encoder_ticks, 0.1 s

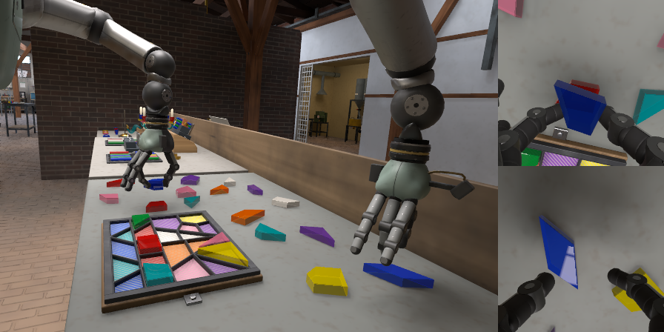R joints 90 26 -116 53 -71 16 -74, 652 -305 75, -4 -1 -100, -97 -23 4, 52, tips 0 -36 145, 23 102 129, 0 34 147, -23 102 129. L joints 97 52 -120 122 -66 -7 -21, 410 252 75, -3 -3 -100, 100 4 -3, 30, tips 0 25 145, 23 -80 144, 0 -23 146, -23 -80 145. Torso joints 851. Base. Camera 155 -595 298, 54 82 -19, 84 -54 5
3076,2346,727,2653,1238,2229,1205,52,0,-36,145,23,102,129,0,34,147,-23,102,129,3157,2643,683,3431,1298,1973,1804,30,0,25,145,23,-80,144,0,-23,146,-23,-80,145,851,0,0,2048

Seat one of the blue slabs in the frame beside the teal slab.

3078,2348,728,2655,1237,2229,1206,53,0,-36,145,23,102,129,0,34,147,-23,102,129,3143,2545,694,3485,1303,1943,1800,15,0,16,142,23,-79,145,0,-7,141,-23,-79,145,849,0,0,2048
